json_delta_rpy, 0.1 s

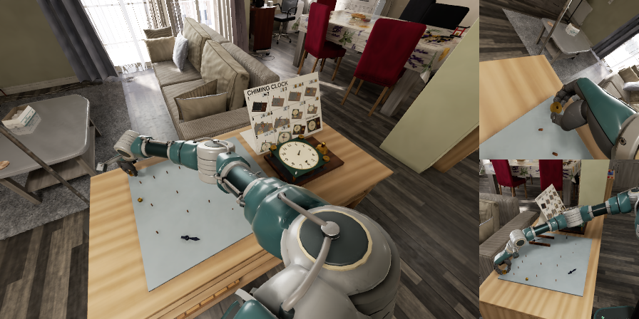R 762 -131 42, -1 0 -100, 99 15 -1, 18, tips 15 30 124, 24 65 125, 6 62 125, -10 41 57, -22 41 52. Base. Head -49 47. Camera 108 -62 644, 45 -51 -73, -75 -66 0

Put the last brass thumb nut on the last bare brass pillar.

{"arm": {"position": {"x": -12.4, "y": -9.0, "z": 13.7}, "grip": 0.04}}
